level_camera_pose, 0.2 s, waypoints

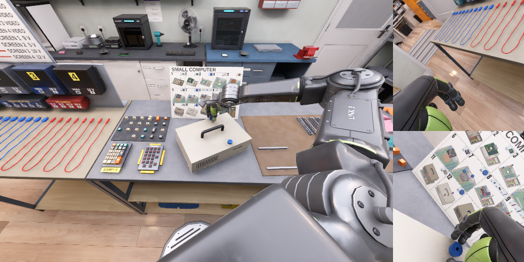R 78 460 507, 1 100 -1, -31 1 95, 28, tips 15 25 124, 24 68 125, 7 68 126, -10 41 66, -21 39 60. L -565 353 -11, 0 100 0, 89 0 -46, 39, tips 15 -20 124, 23 -74 126, 6 -74 125, -10 -40 66, -21 -39 60. Base. Head -28 48. Camera 572, 0 74 67, 100 0 0
R520615377501600499469501595028t500500500i500500500m500500500r500500500l500500500 L359588247500600500589500454039t500500500i500500500m500500500r500500500l500500500 B500500500 E500500

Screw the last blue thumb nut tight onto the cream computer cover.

R520615377500600500440500580028i500501500m500501500 L359588247500600500589500454040r500499499l500500499
